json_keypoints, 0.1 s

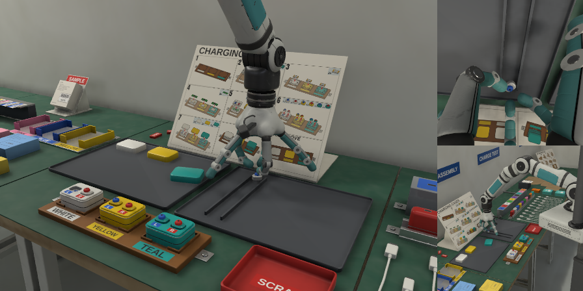R 679 162 28, 0 -1 -100, 44 90 -1, 26, tips 0 -21 133, 113 -36 129, 12 17 133, -12 17 133, -113 -37 129. Base. Camera 136 -395 370, 57 74 -35, 79 -61 2
{"arm": {"points": [678.7, 162.7, 148.0, 668.4, 141.2, 28.2, 688.7, 182.8, 27.9], "thumb": [0.0, -21.1, 133.0], "index": [112.8, -36.3, 128.9], "middle": [12.3, 17.1, 133.1], "ring": [-12.5, 17.3, 133.2], "little": [-112.6, -36.8, 129.0]}, "base": [0.0, 0.0, 0.000]}

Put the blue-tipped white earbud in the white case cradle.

{"arm": {"points": [679.3, 163.4, 137.6, 669.1, 141.5, 17.8, 689.1, 183.5, 17.5], "thumb": [0.0, -21.6, 132.9], "index": [112.5, -36.2, 129.1], "middle": [12.4, 17.1, 133.0], "ring": [-12.1, 16.9, 133.1], "little": [-112.0, -36.4, 129.7]}, "base": [0.1, 0.2, 0.000]}
